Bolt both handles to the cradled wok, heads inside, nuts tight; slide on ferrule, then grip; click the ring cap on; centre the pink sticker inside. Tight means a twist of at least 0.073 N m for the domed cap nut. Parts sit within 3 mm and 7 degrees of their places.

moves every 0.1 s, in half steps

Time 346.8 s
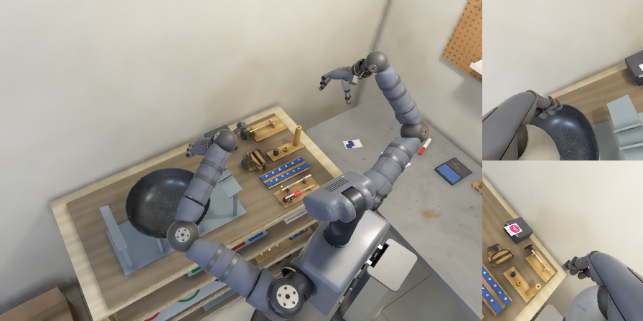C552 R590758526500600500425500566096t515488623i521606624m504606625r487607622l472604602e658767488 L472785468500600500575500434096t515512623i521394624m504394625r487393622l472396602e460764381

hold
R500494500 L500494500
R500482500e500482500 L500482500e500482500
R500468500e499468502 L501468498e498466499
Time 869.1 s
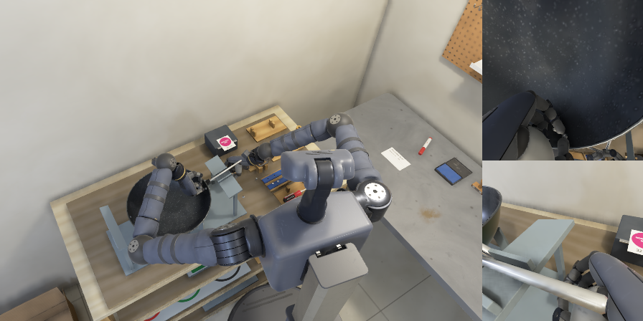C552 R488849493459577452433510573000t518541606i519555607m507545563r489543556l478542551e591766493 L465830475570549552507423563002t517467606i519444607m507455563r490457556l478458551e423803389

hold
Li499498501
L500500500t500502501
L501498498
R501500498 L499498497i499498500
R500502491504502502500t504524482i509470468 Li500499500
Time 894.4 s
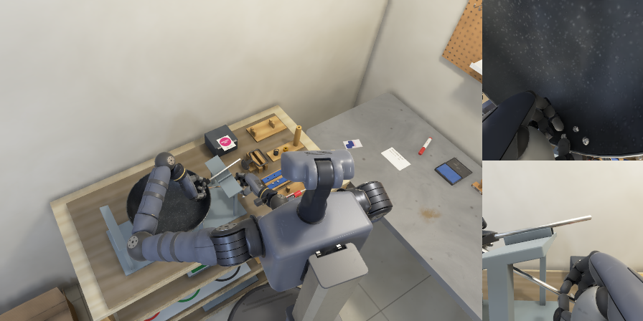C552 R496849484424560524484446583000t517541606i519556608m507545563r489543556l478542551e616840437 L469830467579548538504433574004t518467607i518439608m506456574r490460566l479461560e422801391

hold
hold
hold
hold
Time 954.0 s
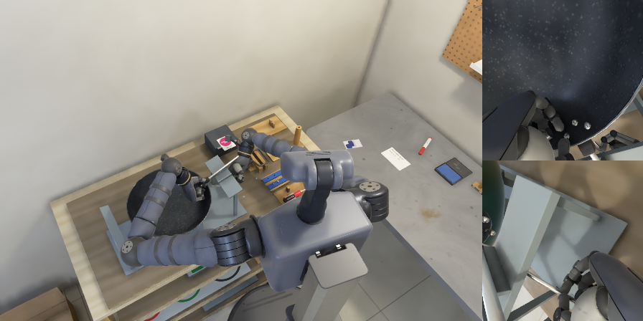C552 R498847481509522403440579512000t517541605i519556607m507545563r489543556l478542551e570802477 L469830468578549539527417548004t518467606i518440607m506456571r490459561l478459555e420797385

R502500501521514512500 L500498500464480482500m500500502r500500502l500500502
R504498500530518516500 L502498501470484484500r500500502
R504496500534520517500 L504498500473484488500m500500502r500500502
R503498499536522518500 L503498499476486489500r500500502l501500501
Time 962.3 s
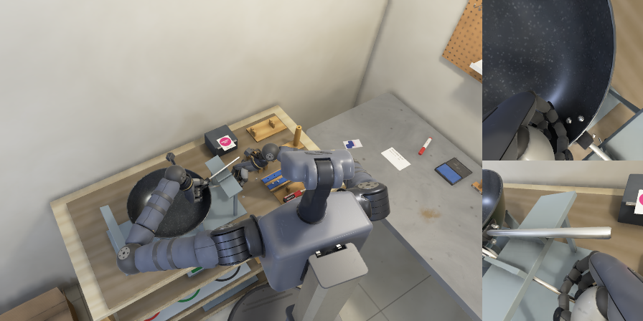C552 R496848482466567434437536569000t517541605i519556607m507545563r489543556l478542551e607811477 L469830469577549540548413515000t518463606i520450605m507456567r490457558l478459553e418795378

Lt500504500i498489502m500501509r500502505l500501504
Lt500504500i498489502m500500506r500501503
Li498494501r500500502l500500502
Li499499501r500500502
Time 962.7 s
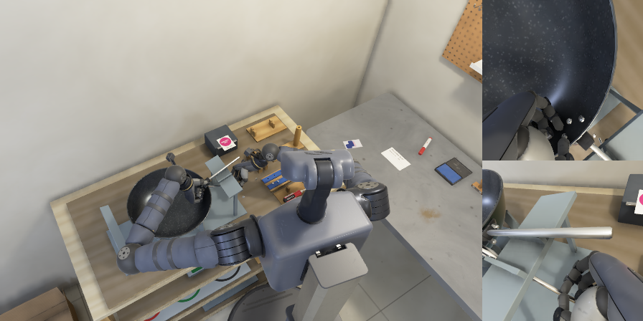C552 R496848482466567434437536569000t517541605i519556607m507545563r489543556l478542551e607811477 L469830468578549540547413515004t518467606i518438607m507456574r490459564l478460558e418795378

R501500503496498500500 Lr500500502
R501502503473486488500e458496505 Lt500498500i500501500r500501502l501500501
R498502504450470475500 Lt500500501i500501500
R497500501446466474500
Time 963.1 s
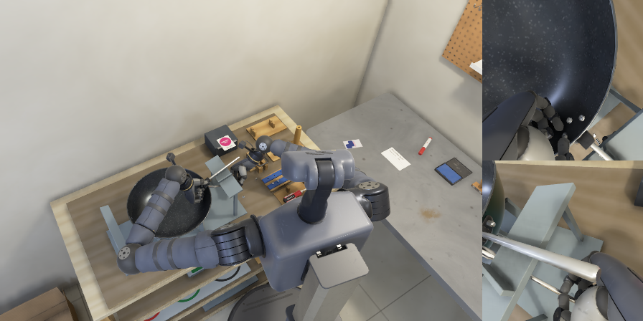C552 R497848482484552416435558548000t517541605i519556607m507545563r489543556l478542551e598810479 L469830468577549540547413515003t518466606i518439608m507456574r490460566l479461559e418795378

R497498501456474480500 Lt500501500
R498500499464480484500
R500500500466480483500
R500500500470482484500
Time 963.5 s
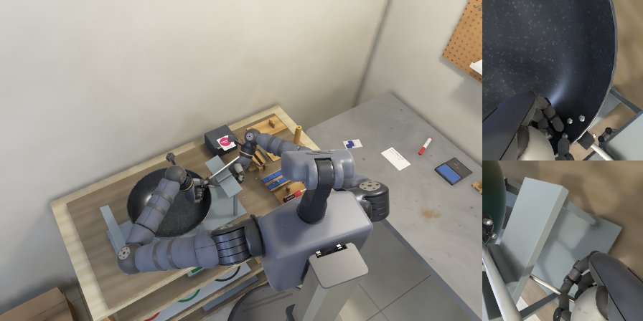C552 R497847481505527404439577519000t517541605i519556607m507545563r489543556l478542551e578804479 L469830468577549540547413515004t518467606i518439608m507456574r490460566l479461559e418795378

R500500500482488492500
R502500501493496497500
hold
hold
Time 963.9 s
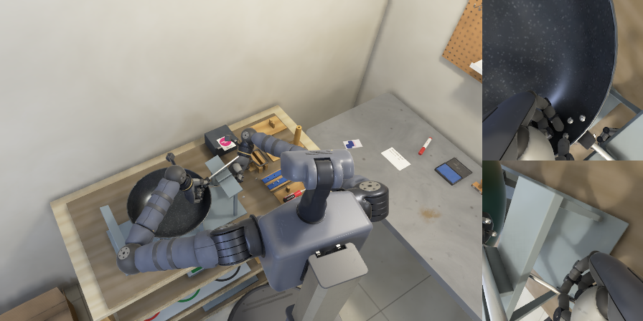C552 R497847481509521403440579512000t517541605i519556607m507545563r489543556l478542551e570801477 L469830468577549540547413515004t518467606i518440608m507456574r490460566l479461559e418795378

hold
hold
R501502503
hold
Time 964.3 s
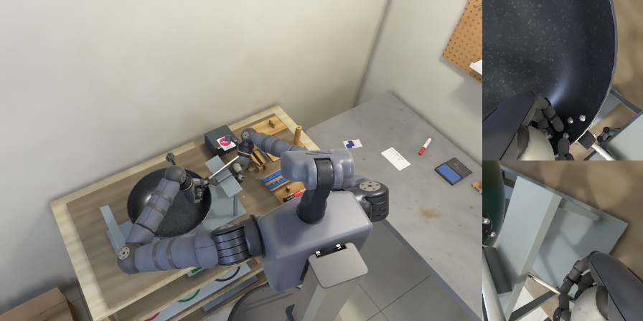C552 R498847481509522403440579512000t517541605i519556607m507545563r489543556l478542551e570801477 L469830468578549540547413515004t518467606i518440608m507456574r490460566l479461559e418795378

R502500501
R502500501
Li500499500
hold
L500498500483490490500
R502500496 L501498498452472476500
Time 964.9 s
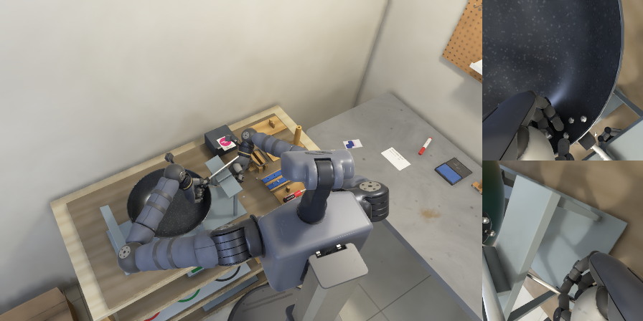C552 R498847481509522403440579512000t517541605i519556607m507545563r489543556l478542551e570801477 L469830468578549540541413526004t518467606i518439608m507456574r490460566l479461559e418796379

R502500496508506506500 L500498500439464470500
R502500501521514512500 L502498501446468474500i500501500
R504498500530520516500 L503496499455474478500
R505496498536522518500 L503496499459476479500
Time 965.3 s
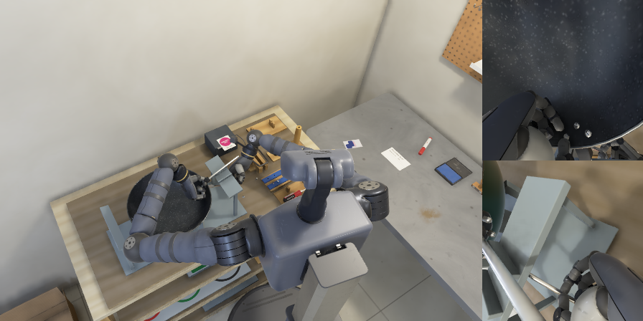C552 R497848481496538408436570532000t517541605i519556607m507545563r489543556l478542551e583806479 L469829468578549539514426565004t518467606i518439608m507456574r490460566l479461559e421798388

R504498500539524520500 L501498498464480482500
R502500501548530524500 L500500500481488489500
R502500501557536530500
R503496497558536533500e594514485
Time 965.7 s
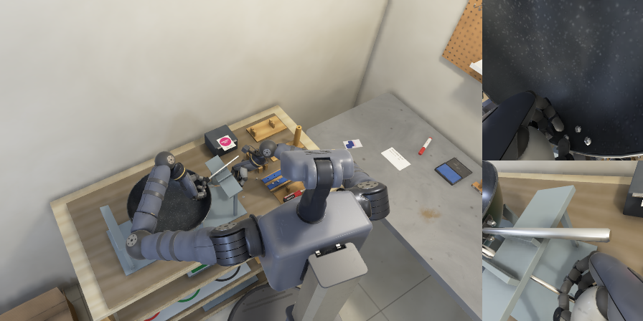C552 R497849482467566433438538568000t517541605i519556607m507545563r489543556l478542551e604811478 L469829468579548539504434575004t518467606i518440608m507456574r490460566l479461559e422799391

R504496495555532529500 Le496494500
R502498496551530527500
R498498495549530527500e531572426
R497498497549530527500e515594395
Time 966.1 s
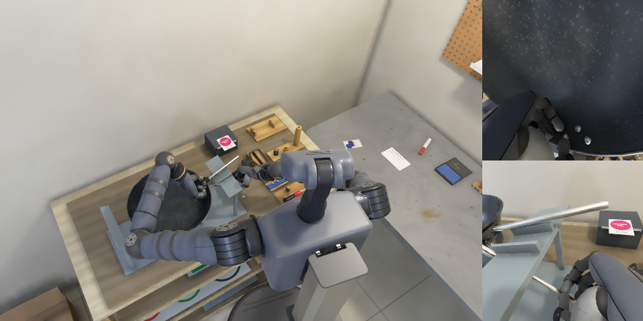C552 R496849483442576471452496588000t517541605i519556607m507545563r489543556l478542551e616820469 L469829468579548539504434575004t518467606i518440608m507456574r490460566l479461559e421798391

R501498498551530527500
R503500499548530526500 L503500499
R501502498544528524500
R500502500543526522500 L502502501
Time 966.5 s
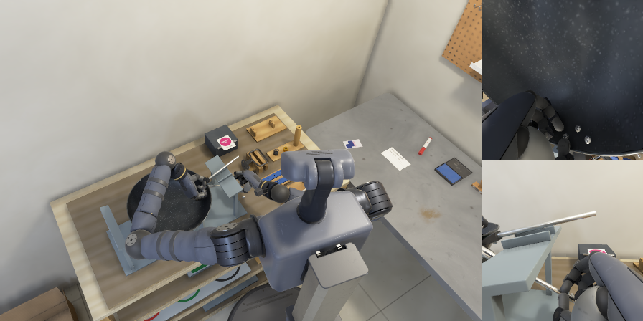C552 R495848484426567510475459587000t517541605i519556607m507545563r489543556l478542551e616837443 L470829468579548539504434575004t518467606i518440608m507456574r490460566l479461559e421798391

R501504498537524519500 L502502501
R501506498521516512500
R501506498507506503500
hold
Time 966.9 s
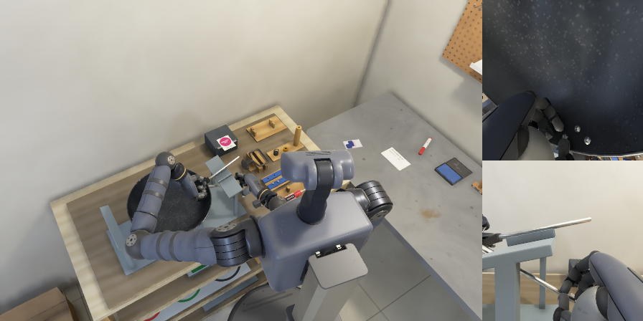C552 R495848484424559526485445582000t517541605i519556607m507545563r489543556l478542551e611844424 L470830468579548539504434575004t518467606i518440607m507456574r490460566l479461559e422798391

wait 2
Li500499501
hold
L502500501t500500501
R503500499
hold
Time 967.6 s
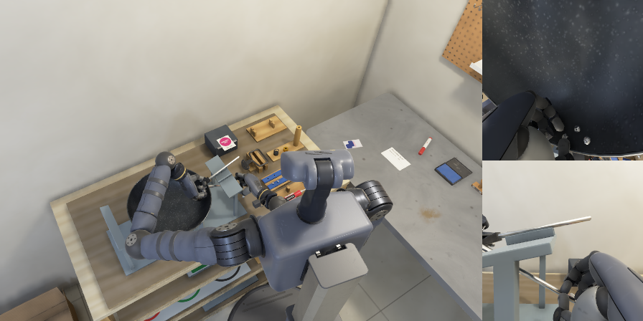C552 R495848484424559526486446583000t517541605i519556607m507545563r489543556l478542551e610844423 L470830468579548539504434575004t518467606i518440608m507456574r490460566l479461559e422798391

hold
Li499499500
L501500503
L500500504
Lt500501500
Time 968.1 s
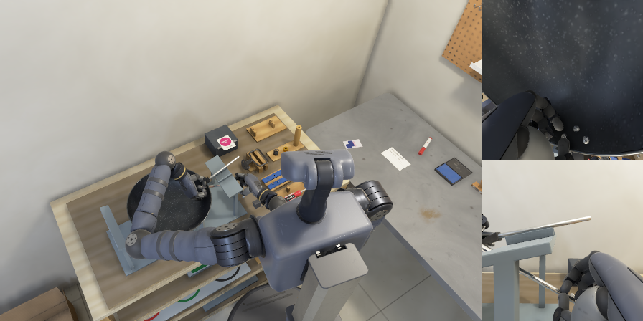C552 R496848484424559526486446583000t517541605i519556607m507545563r489543556l478542551e611844423 L469830469579548539504434575004t517466606i518439608m507456574r490460566l479461559e422798392

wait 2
Lt500496500i500505500
L504500502
hold
Lt500501500i500505500
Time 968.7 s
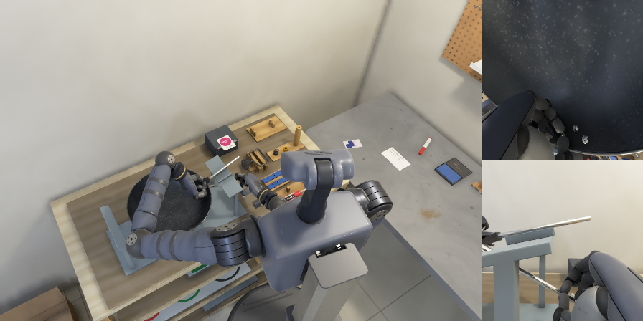C552 R496848484424559526486446583000t517541605i519556607m507545563r489543556l478542551e611844423 L469829469579548539504434575000t517463606i519443608m507456574r490460566l479461559e422798392

Lt500503500
Lt500502500i500501500
L504500502t501499498i501502498m500500498r500500499l500500499
Lt501496498i501503498m500500497r500500497l500500497
R500500500502498501500 Lm500500497
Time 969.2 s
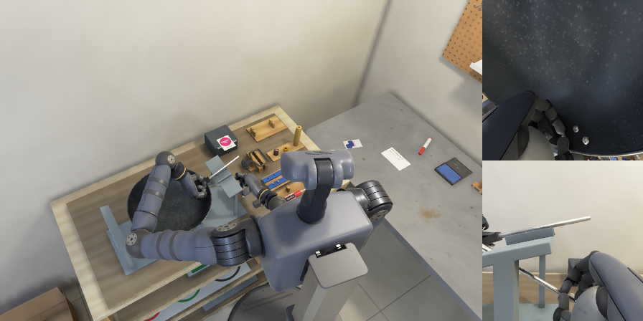C552 R496848484424559526486446583000t517541605i519556607m507545563r489543556l478542551e611844423 L470830469579548539504434575000t518465605i519445607m507456572r490460565l479461558e422799392

L502500501m500500497r500500497
Lm500500497r500500497l501499498
Lm500500497l501499498
Lm500500497r500499497l500499498
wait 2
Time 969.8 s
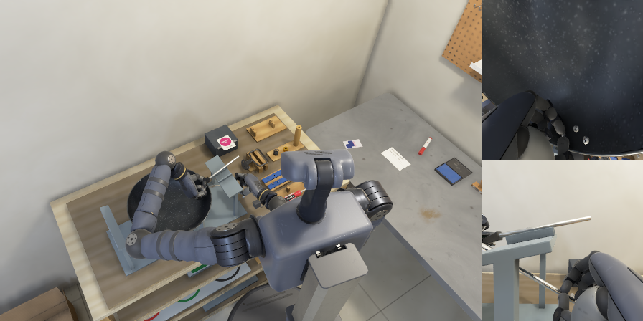C552 R495849484424559526485445582000t517541605i519556607m507545563r489543556l478542551e611844423 L470830469579548539504434575000t518464605i519445607m507456567r490459559l479459554e422799392

L502502501534520517500r499499499
L500502500568540535500r500499500
L500502500582550541500
R503498499 L500502500579546540500t500495499i500504499
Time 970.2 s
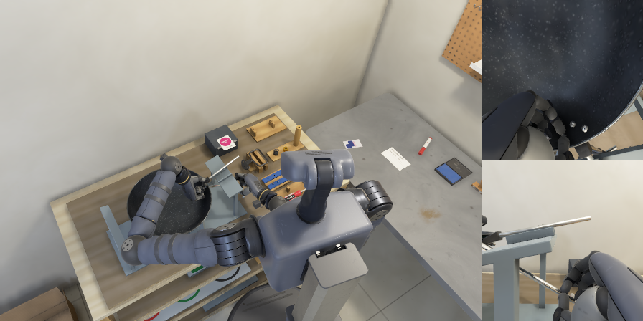C552 R495849484424559526485445582000t517541605i519556607m507545563r489543556l478542551e610844423 L469830469578549539534414539000t518465606i519445607m507456567r490458559l478459554e419796384

L503500499548528526500
L503500499516510509500t500494497i501505498m500500499r499499499l500500499
Lt500493496i501506497m500499498r499499498
hold
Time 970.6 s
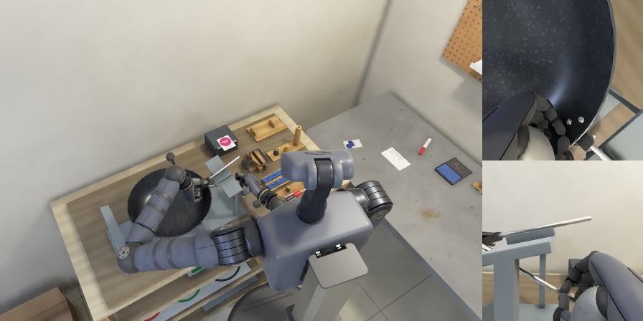C552 R495848484424559526485445582000t517541605i519556607m507545563r489543556l478542551e611844423 L469830469578549540547413515000t518465606i519446607m507456566r490458558l478459553e418795378

R500498500496498498500t505522485e507496523 Lt501492496m500499498r500499498l500499498
R500498500482488492500e526478584 Lt501493497i501503499m500500498
R499498502465478484500 Li500502500
R500500504457472478500 Li500503500r500500499
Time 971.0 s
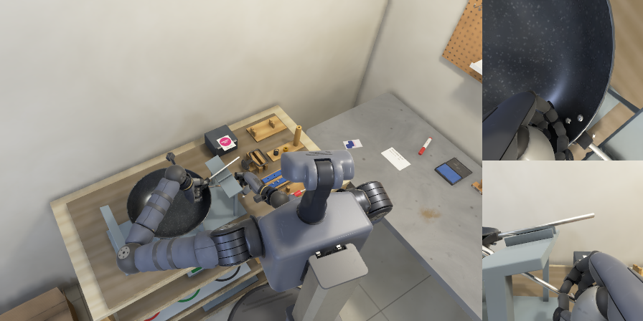C552 R495849484426566512476458587000t518541605i519555607m507545563r489543556l478542551e615839438 L469830469578549540547413514000t518462606i520450605m507455563r490457556l478458551e418795378

R501500503452470474500 Lt500493497
R502500501451470473500
R504498502448468474500 Li501503499
R503498503448468474500 Lt501492496i501504499
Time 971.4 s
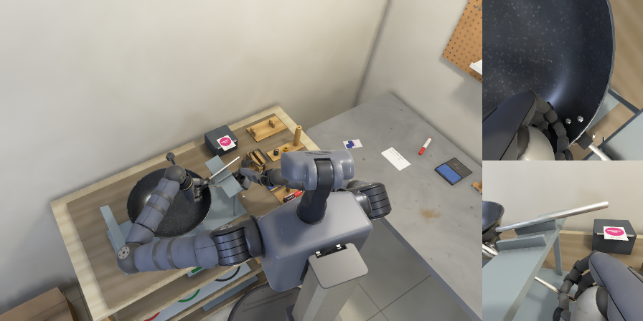C552 R496849482442576471452497588000t518541605i519555607m507545563r489543556l478542551e616823465 L469830469578549540547413514000t518462606i520451605m507455563r490457556l478458551e418795378

R502498505447468472500e468430576
R500500504448468474500
R499496502464476484500
Lt501491496i500504499
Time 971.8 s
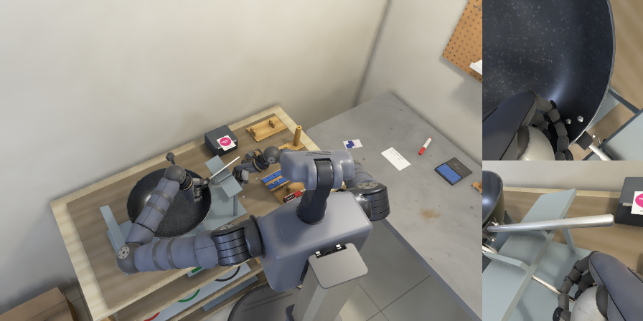C552 R497849481465568436438534570000t518541605i519556607m507545563r489543556l478542551e608812477 L469830469578549540547413515000t518462606i521451605m507455563r490457556l478458551e418795378

L502502501500500500500
R500498500499500502500
L504504502
hold
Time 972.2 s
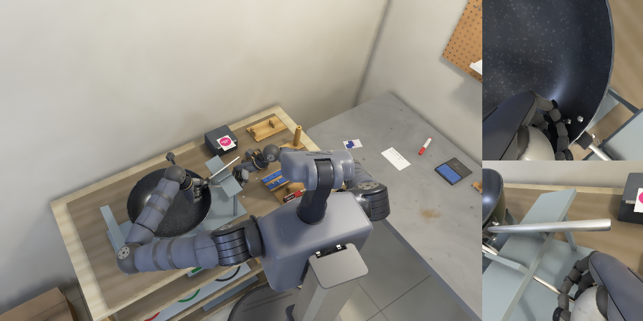C552 R497849481465567435437535570000t518541605i519556607m507545563r489543556l478542551e608812477 L469830469577549540548413514000t518462607i521451606m507455563r490457556l478458551e418795378

hold
Li499504498
hold
hold
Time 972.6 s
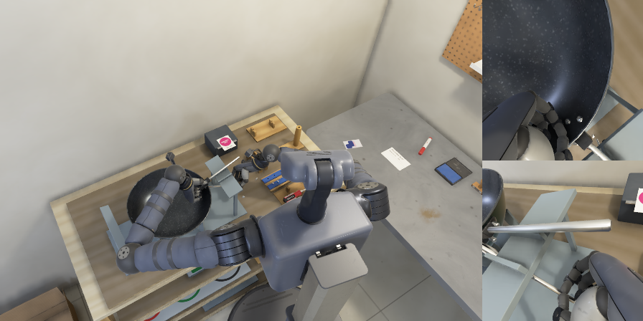C552 R497849481465567435437535570000t518541605i519556607m507545563r489543556l478542551e608812477 L469830469577549540548413514000t517462607i520451606m507455563r490457556l478458551e418795378

L503504499t501496498i500499500m500501503r500502502l500501501
Lt501502499i499492501m500501507r500502506l501502505
Lt500505500i498489502l501502507
L501502498t500505500i498489502r500501504
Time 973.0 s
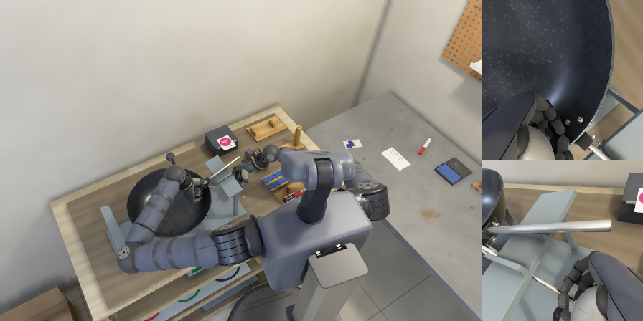C552 R497849481465567434437535569000t518541605i519556607m507545563r489543556l478542551e608812477 L469830469578549540548413514000t518465606i519443607m507456569r490459562l479461557e418795378

Li499491502m499500502r500500502l500501504
Li499496501m499500502r500500502l500500502
Li500499500m500500502r500500502
Lm500500504r500500503
R501500503489494495500 Lt500497499i500503499m500500502r500500501
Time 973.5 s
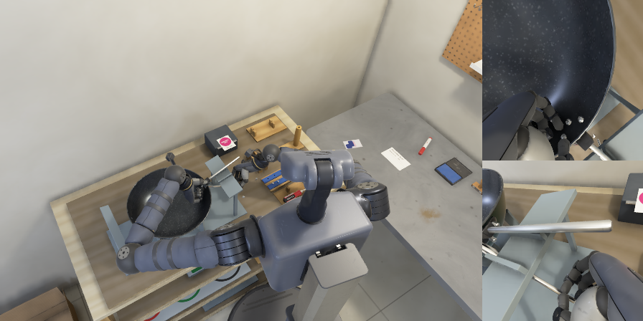C552 R497849481465567435437535569000t518541605i519556607m507545563r489543556l478542551e608812477 L469830469578549540547413514005t517467606i518438608m506457572r490460565l478461559e418795378

R501502503464480482500e446490508 Lt501494498i501505498m500500498r500500498l501500497
R498502504446468474500 Lt501493497i501507497
R497502501447468476500 L499502502t500502501i500499501m500500502r500500502l500500501
R499500502456474480500 Lm500500502r500500502l500500502
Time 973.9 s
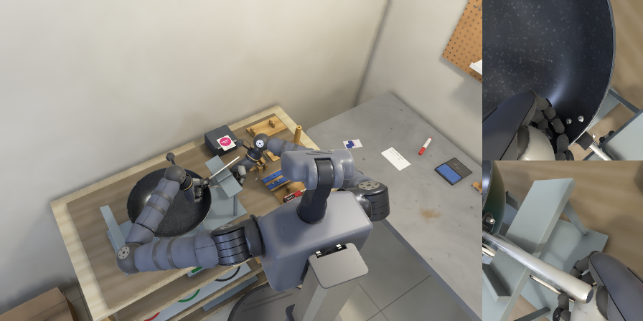C552 R497849481489546412435564541000t518541605i519556607m507545563r489543556l478542551e592808479 L469830469578549540547413514000t518463605i519443606m506457571r490460564l479461557e418795378

R500500500464478482500 Lt499505502m500500502r500500502
R500500500466478483500 Lt500503501m500500501r500500501
R499500497473484486500
hold
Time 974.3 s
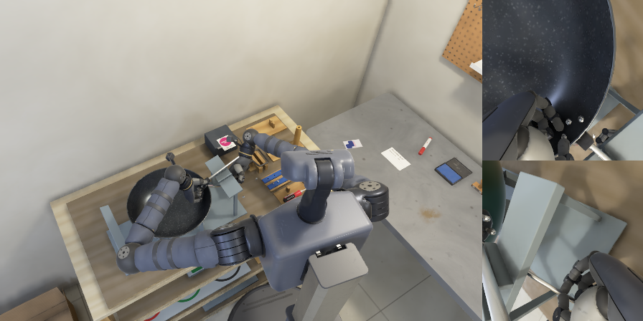C552 R498848480508523403440579513000t518541605i519556607m507545563r489543556l478542551e573802478 L469830469578549540547413515004t517467606i518440607m506457574r490460566l479461559e418795378

hold
hold
R504500502 L502500501516510507500
R504502502 L500500500534520517500i499500501
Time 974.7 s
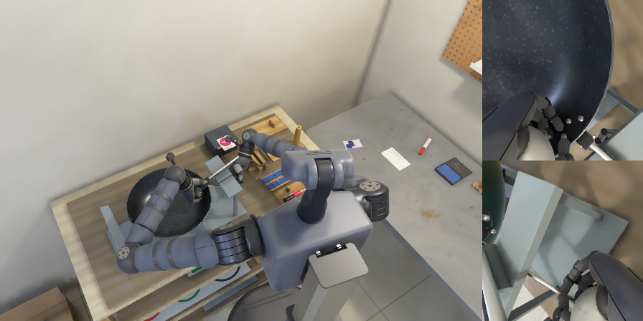C552 R498848480509522403440579512000t518541605i519556607m507545563r489543556l478542551e572802477 L469830469578549540549414509004t518467606i518439607m506457574r490460566l479461559e418794377

R505504502 L498500499541524521500
R509506504 L500498500539524520500t500499500
R515508507 L500498500539524520500
R514508508 L498498499537522519500
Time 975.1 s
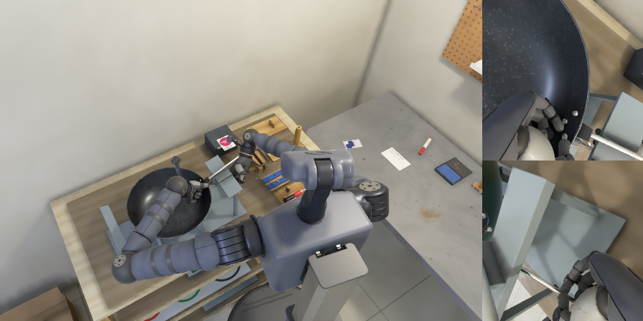C552 R500849481509522403440579513000t518541605i519555607m507545563r489543556l478542551e573803478 L468830469578549540561425474004t518467607i518439608m506457574r490460566l479461559e417791368

R515508507 L495498498524512511500
R515508507 L493496497509504504500i500500499
L494496499
hold
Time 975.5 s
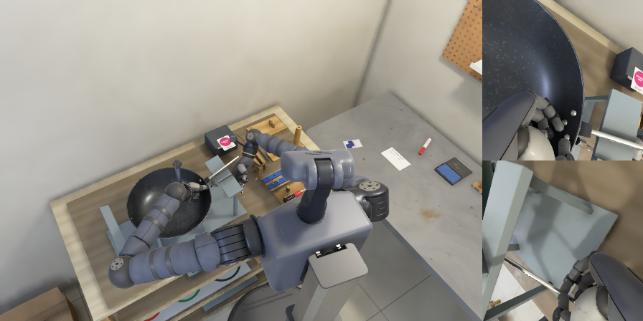C552 R502850482508522403440579513000t518541605i519555607m507545563r489543556l478542551e574803478 L467829468577548541563431463003t518467607i518439608m506457574r490460566l479461559e416788364

hold
R500500500
R499500502502502501500 L499500497
R499500508512506508500 L496502498503500503500
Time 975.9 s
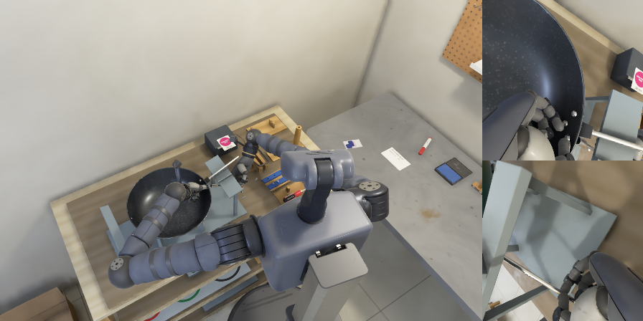C552 R502850483507524403440578515000t518541605i519555607m507545563r489543556l478542551e574803478 L467829468577549541563432463003t518467607i518439607m506457574r490460566l479461559e416788364

R499502517528514517500 L491506500508500510500
R497504527545524527500 L485508500512498517500
R496504533555530534500 L481510498516498518500
R495504535560532538500e612528491 L483508499515500516500
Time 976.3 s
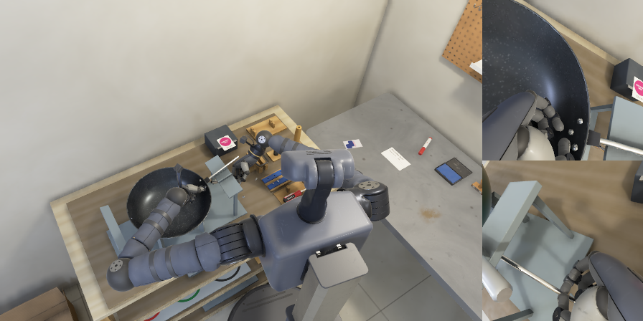C552 R500853490483554418432554550000t518541605i519555607m507545563r489543556l478542551e593809479 L463832469571553547570443457003t518467607i518439607m506457574r490460566l479461559e416786361

R493506534562534539500 L487506499509500513500
R492508532564536538500 L492502499506500507500
R492510532564534538500 L497500501
R491510529562532539500e545564435 L500500500
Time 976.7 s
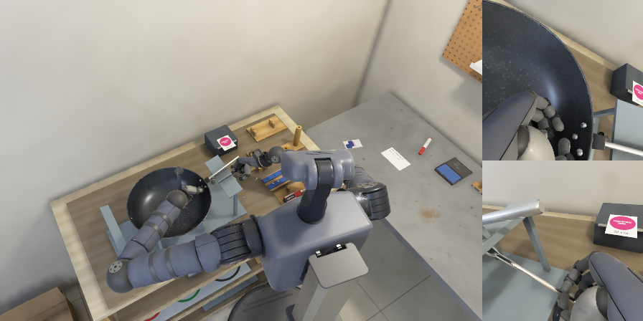C552 R497855499448575458440503580000t518541605i519555607m507545563r489543556l478542551e612816473 L462832469569554548573448455003t518467607i518439607m506457574r490460566l479461559e416786360

R492510527558532537500e516592402
R492512523550526531500e496588397
R494512517538520524500
R498508510520512514500
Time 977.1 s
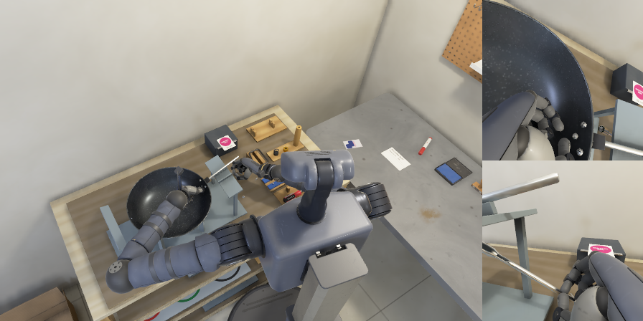C552 R495857504429570492457466584000t518541605i519555607m507545563r489543556l478542551e613832455 L462832468569554548573448455003t518467607i518439607m506457574r490460566l479461559e416786360

R500506504506506505500
hold
hold
hold
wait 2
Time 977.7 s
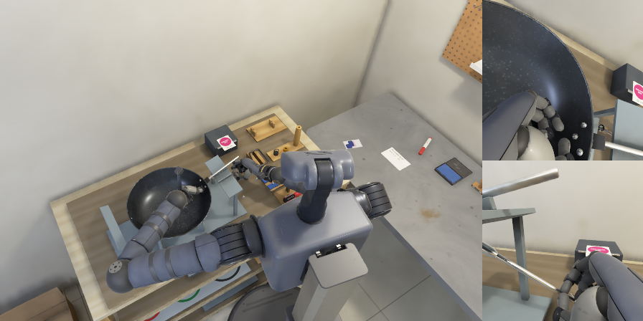C552 R495857505428569494459464584000t518541605i519555607m507545563r489543556l478542551e612834452 L462832469569554548573448455003t518467607i518439607m506457574r490460566l479461559e416786360

R498498499
hold
hold
hold
R500498489507504503500 L502500501480486486500
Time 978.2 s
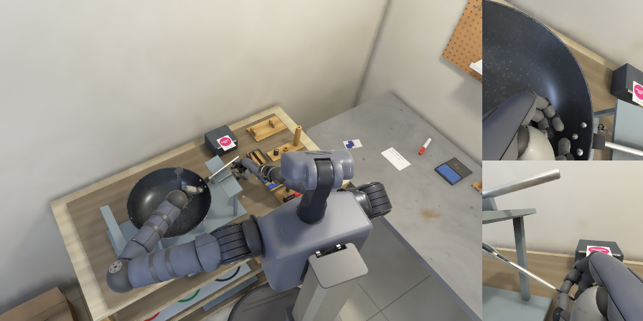C552 R495857505428569494459464584000t518541605i519555607m507545563r489543556l478542551e611834452 L462832469569554548573448455003t518467607i518439607m506457574r490460566l479461559e416786360

R499496478512510508500 L503500503460470471500
R498496471516512509500 L505498504449462462500
R498496471519514511500 L505500504443458457500e506530560
R499496469521514512500 L505500504439456455500
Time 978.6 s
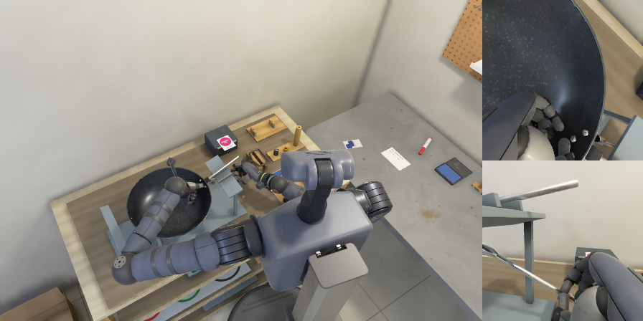C552 R494856500424564508468452582000t518541605i519555607m507545563r489543556l478542551e607841435 L462832469570552548561421497003t518467607i518439607m506457574r490460566l479461559e417792370

R499496469519514511500 L505500504439456455500
R497496477514510508500 L505500504439456455500
R494496484508506506500 L505498504441456456500
R493496490 L505500504446460458500
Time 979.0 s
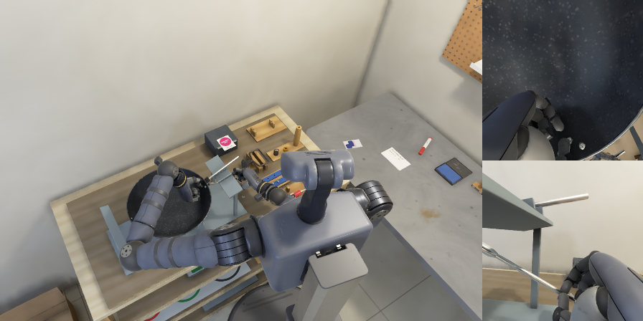C552 R494855495421558521478442578000t518541605i519555607m507545563r489543556l478542551e601845419 L463832470572550549523417551003t518467607i518439607m506457574r490460566l479461559e420798382

R493494492502502501500 L505500504455466464500
R494494495 L505502504472480479500
R494494495 L505502504
L505504502
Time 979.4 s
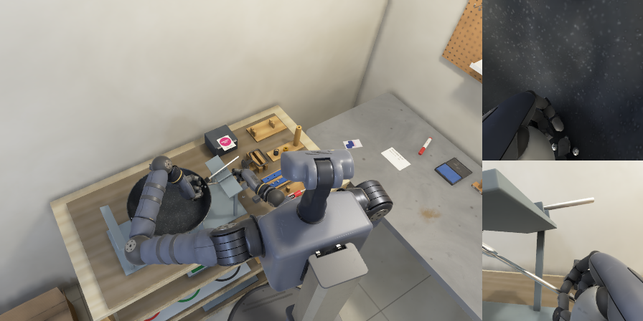C552 R492854494421558522479441578000t518541605i519555607m507545563r489543556l478542551e599845417 L464832471572548549500429570003t518467607i518439607m506457574r490460566l479461559e422800387

L505504502
L505504502
L503502503
hold
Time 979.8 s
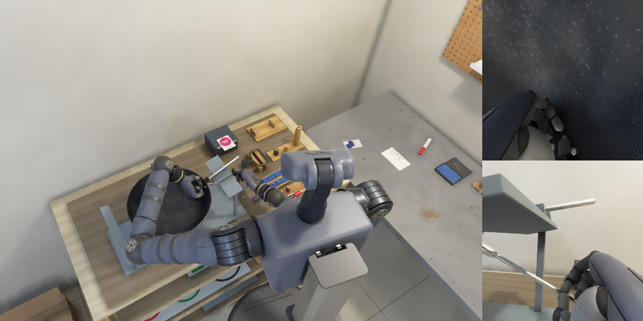C552 R492854494421558522478441578000t518541605i519555607m507545563r489543556l478542551e599845417 L465833472572548550500428570003t518467607i518440607m506457574r490460566l479461559e422801388

Li500500501
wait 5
Li500499501
hold
hold
R499498502 L504500502494504504500i499499501
R497496501 L503500503490508508500
R496496498
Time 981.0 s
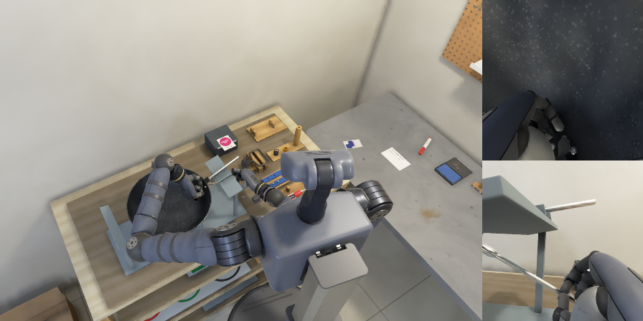C552 R492853494421558522478441578000t518541605i519555607m507545563r489543556l478542551e599845417 L465833472572552546505431572003t518466606i518439608m506457574r490460566l479461559e422800391

R495496496
R495496496
R496496498
Rt503522486i509470467 Lt500501500
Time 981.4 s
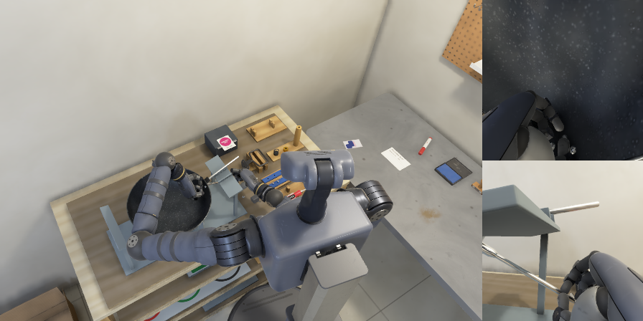C552 R491853493421558522478441578000t518541605i519555607m507545563r489543556l478542551e598845416 L465833472572553545506431573003t517466606i518439608m506457574r490460566l479461559e422800391

hold
hold
R500500500508506506500 L502502501507508508500t500501501
R499500497515510511500 L502502501516514514500
